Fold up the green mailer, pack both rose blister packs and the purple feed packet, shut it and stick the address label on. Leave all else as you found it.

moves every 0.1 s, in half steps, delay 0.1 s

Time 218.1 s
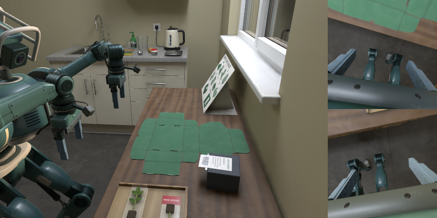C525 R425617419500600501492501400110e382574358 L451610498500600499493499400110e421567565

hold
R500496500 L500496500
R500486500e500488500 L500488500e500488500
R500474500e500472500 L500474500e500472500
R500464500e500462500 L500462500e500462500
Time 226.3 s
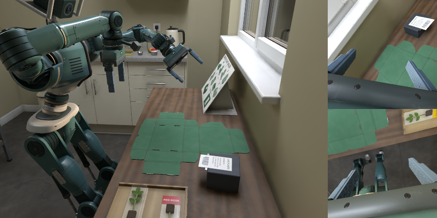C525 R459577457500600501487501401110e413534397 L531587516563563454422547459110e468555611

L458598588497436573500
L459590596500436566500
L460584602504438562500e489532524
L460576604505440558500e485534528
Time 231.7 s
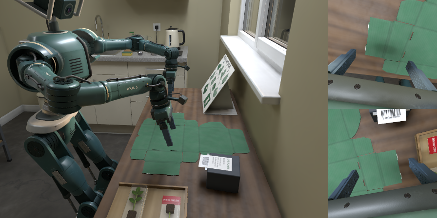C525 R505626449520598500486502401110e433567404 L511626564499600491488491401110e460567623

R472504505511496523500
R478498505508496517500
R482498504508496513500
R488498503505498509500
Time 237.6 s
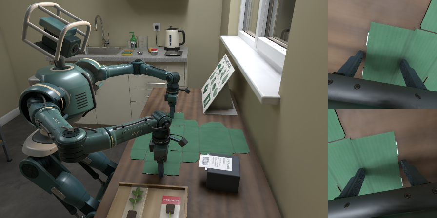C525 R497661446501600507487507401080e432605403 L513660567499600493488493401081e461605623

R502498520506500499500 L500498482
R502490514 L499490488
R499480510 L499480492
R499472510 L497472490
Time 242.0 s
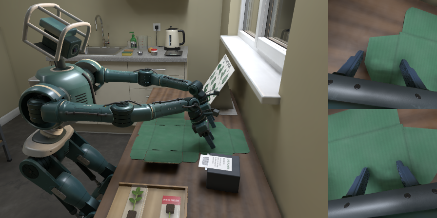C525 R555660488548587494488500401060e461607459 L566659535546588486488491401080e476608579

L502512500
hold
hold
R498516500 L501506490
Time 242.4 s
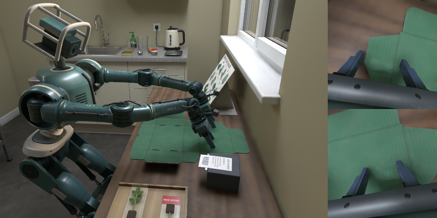C525 R555660488548587494488500401060e461607458 L566659535547588487488492401080e476608579

R498518500 L500500482
L498496482498502500500
L501490488
L501482488494502501500
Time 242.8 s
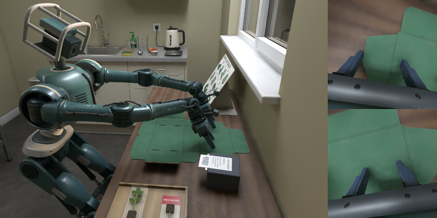C525 R555660488548587494488500401060e461607458 L566658534547588488488493401081e476608578

L500474486490502501500
L498470484486502502500
L498468482484502502500
L497470478484502502500
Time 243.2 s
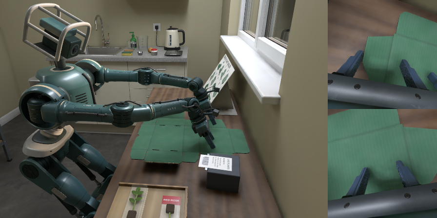C525 R555660488548587494488500401060e461607458 L566652533546587481488485402081e476606580

L498474480482502504500
L500492502480502504500
L503514522480500502500e499510538
L505532522482500502500
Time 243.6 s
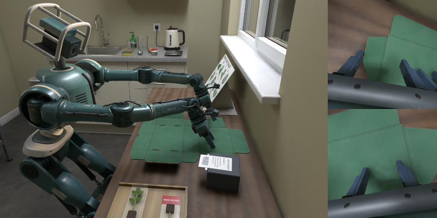C525 R555660488548587494488500401060e461607458 L566649533544585471487474404080e476606582

L503536512484500502500
L502526496486500502500
L500504486488500501500
L502482486480500504500
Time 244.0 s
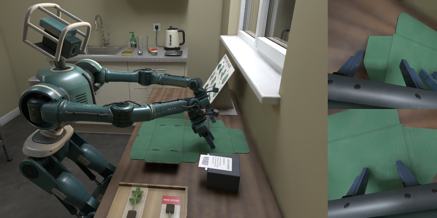C525 R555660488548587494488500401060e461607458 L566654534543582462488464408080e475610587

L506464485470502506500
L504456479466502504500
L499458478464500504484
L496482486466500504500
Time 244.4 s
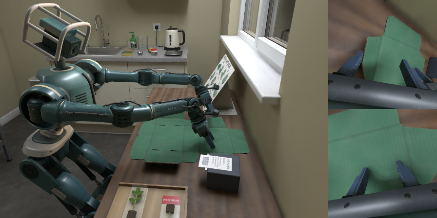C525 R555660488548587494488500401060e461607458 L566646532541572444490443419080e474611589

L495508495470502504468
L496522498478502503500
L500526500486500502470
L500526498490500501500
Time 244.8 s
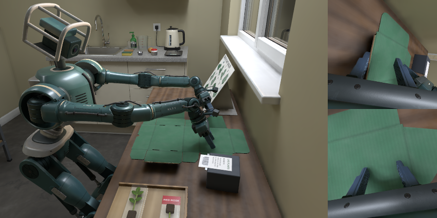C525 R555660488548587494488500401060e461607458 L566648532539563433490430429044e473617592

L500528496490500501472
L500532498494498499500
L498532502495494495474
L498522500495494495500
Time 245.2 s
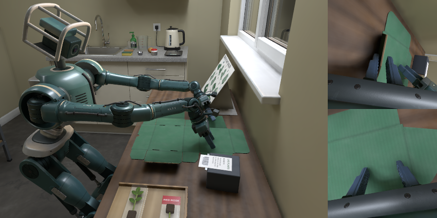C525 R555660488548587494488500401060e461607458 L565654533542559431491427432008e471622594

R498512502 L500510498496498498500
R498480502
R492448503500500504540 L498504496
R465448510500500504500 L484504500
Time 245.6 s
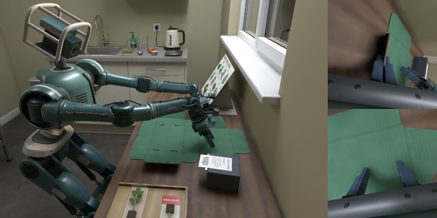C525 R555657488547588494488500401060e461606458 L565655533543557430491425434002e471624595

R430478521501500506500e494478434 L468504504
R410500525501500508500e490482433 L459504507e480504555
R402502526501500510500 L455504508
R399504528501500512500 L455504508
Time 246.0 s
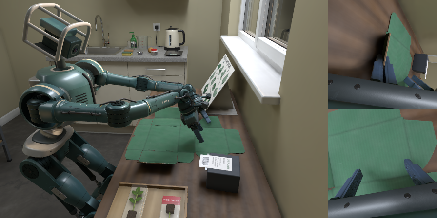C525 R540652493544590495488500401096e459601447 L559655533544557430491425434002e468625603

R399502528501500510500 L454504506
R399502528501500510500 L466504504
R399502528501500512500e494488481 L484504502
R399502530501500512500
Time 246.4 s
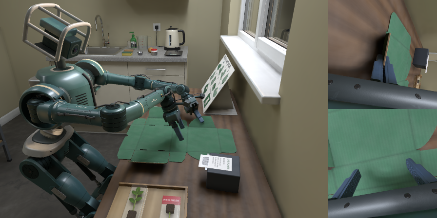C525 R515652500536593496488500401100e456599437 L551655534544557430491425434002e463626612

R399502528501500510500
R397502529501500510500
R399502528501502512500
R407516528501500512500e503506508
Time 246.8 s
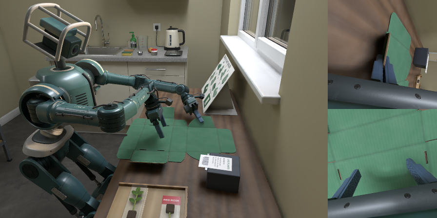C525 R496652505531595496488500401100e456599435 L551655534543557430491425434002e463626612

R420534524501500510500e503512508
R448532516
R479514507
hold
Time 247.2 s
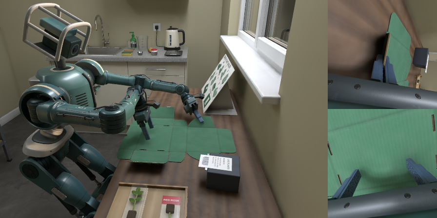C525 R482657510527596497487500401100e456601436 L551655534543557430491425434002e463626612

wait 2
R500502500 L500504502
hold
Re500494502 L500506502e500492498
Re500490502 Le500488496
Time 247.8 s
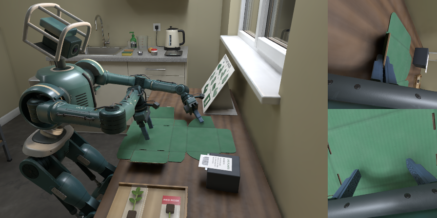C525 R482657510526596497487500401100e456601436 L551655534543556430491425434002e463626612

Re500490502 Le499486494
R500504500e500490502 Le499486494
Re500486502 Le499484494
Re500484502 Le497482492
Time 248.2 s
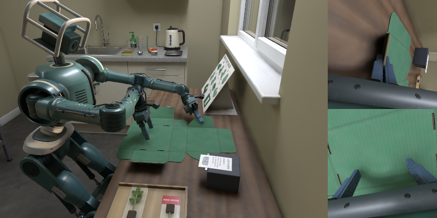C525 R482657509526596497487500401100e456599436 L551655534543556430491425434002e463623612

Re500482502 Le497480490
Re500482502 Le497478488
Re498482504 L500506500e497478488
Re498480504 Le497478488
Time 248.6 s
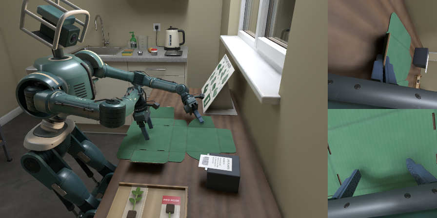C525 R482658509526596497487500401100e456594437 L551655534544557430491425434002e462618609

Re498482504 Le499478488
Re498484504 Le497480488
Re498484504 L500504500e496480486
Re498482504 Le496478484
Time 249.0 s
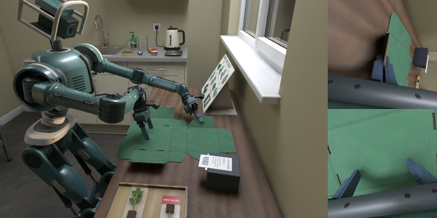C525 R482658510526596497487500401100e456590438 L551655534544557430491425434002e461613607

Re498480504 Le498478482
R500500500e497482504 Le498478482
Re497482504 Le498478482
Re497482504 L498502500e498478482
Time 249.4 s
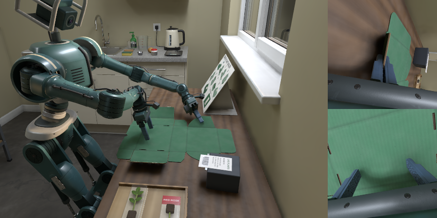C525 R482657510526596497487500401100e455587439 L551656534544557430491425434002e460610604

Re497482504 Le498478480
Re498484504 L500502500500502500500e500482482
R500500500e498488504 Le501488488
R500498500e498494502 Le501490492
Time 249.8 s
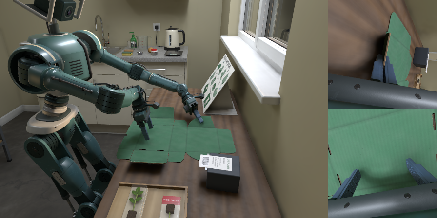C525 R482658510526596497487500401100e455583440 L551656534543557430491425434002e460605600

Re498496500 L500500500
hold
hold
hold
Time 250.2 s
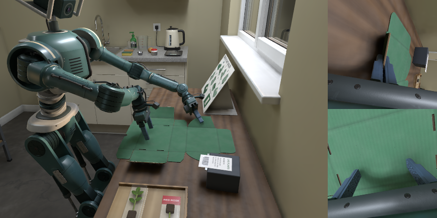C525 R482657509526596497487500401100e454582440 L551656534543557430491425434002e460604599

R500516498500500502500
R498530498500502502500
R498524498
hold
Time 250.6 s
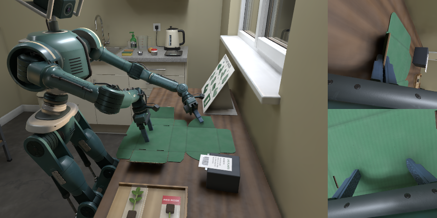C525 R482660509526597496486500401100e454584440 L551656534543557430491425434002e460604599

R498514500500500502500
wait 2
L496482500493514495500
L490464501487528490500
R498516500 L486454502484536488500
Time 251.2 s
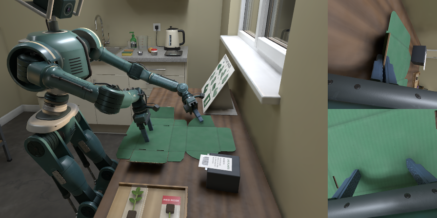C525 R482660509526597496486500401100e454584440 L550652535540552424483423439003e459605599

L484452502488538485500
L480448502492536481500
L476448505495534476500
L470450506499536474500
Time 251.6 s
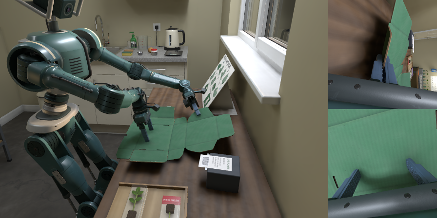C525 R482660509526597496486500401100e454584441 L546644535529543414463422449003e459604599

R498518498 L466452506503534473500
L465456508505532473500
L461462509507532473500
L459464509509532473500
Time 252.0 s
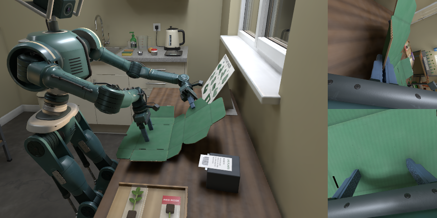C525 R482660509526597496486500401100e454584440 L538634536517539410436435460002e457604606

L457468509511530472500
L457474509511530474500
L457478509511532476500
L455480510509530475500e493486527
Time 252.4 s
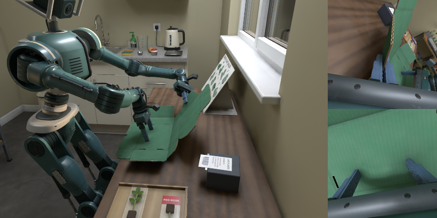C525 R482660509526597496486500401100e454584440 L530629538509542410419450469002e455603612

L455484510505528473500e487492528
L453490508499526472500e481502525
L451492508495526472500e477508523
L449496508493526475500e476510519
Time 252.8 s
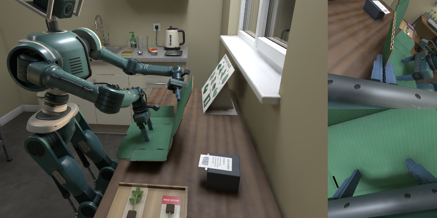C525 R482660509525597496486500401100e454584440 L521626540503540409406470484002e450603618

L446500507493528475500e478510515
L444508507493530477500e479510513
L438516506495530478500
L436530506496532482500
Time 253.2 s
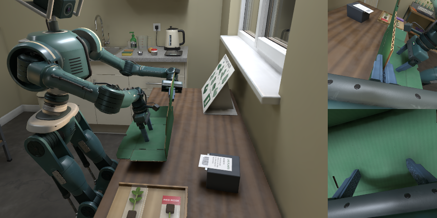C525 R481660510525597497488500401100e454584440 L508627542494535406400495504002e443606623

L434538504498534486500
L450538500499528494500
L470536500500518504500
L486526498501510506500
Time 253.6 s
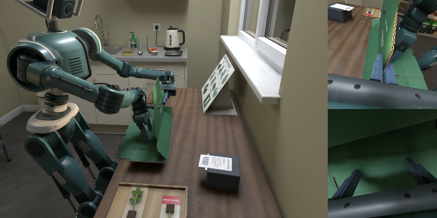C525 R481660510525597497488500401100e454584440 L499632543483535408402506521002e440608624

L498514496501504508500
L521492493502502514500
L547472490500502520500
L559468487499492524500
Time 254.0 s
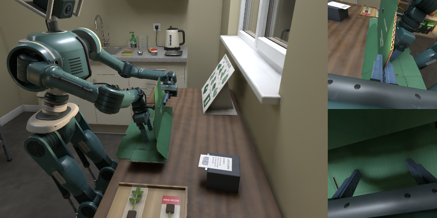C525 R481660510525597497487500401100e454584441 L503630543478535409403500524002e446607619

L557474487497482529500
L553480486496476531500
L553486486494476531500e520492479
L551492486493478529500
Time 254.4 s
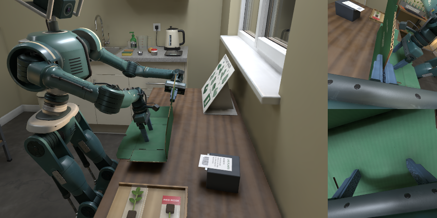C525 R482660510525597496486500401100e454584440 L515626541485531406402481509002e451605614

L553496486496478531500
L553500487496478533500
L551502488496480531528
L539502491495486523500
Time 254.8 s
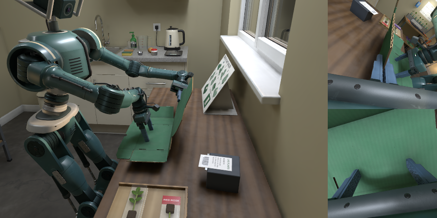C525 R482660509525597496486500401100e454584441 L525627539491529405409460497008e457603608

L524508495498494514500
L518510498499496510500
L516508498501498508500
L510504499501500506500
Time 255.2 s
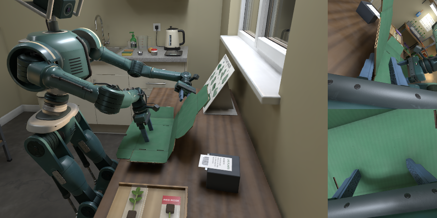C525 R482660509526597496486500401100e454584441 L529628538491527404413452494030e460601602

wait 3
L502502500
hold
Re498502502 L502504500e500494498
Re497498504 Le501488494
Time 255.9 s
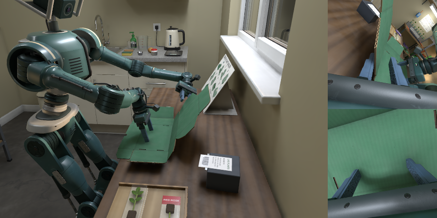C525 R482660509526597496486500401100e454584441 L529628538491527404413451494030e461601602

R500518498e495496505 Le503480490
Re493494507 Le502474486
Re493492507 Le504470479
Re493490509 Le505466475
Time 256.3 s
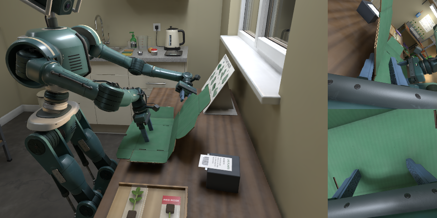C525 R482660509526597496486500401100e454582441 L529628538491527404413451494030e461597599

R498516498e493490509 L502502500e507464473
Re493492509 Le509464473
Re493494507 L502500500e509466473
Re493496505 Le507474477
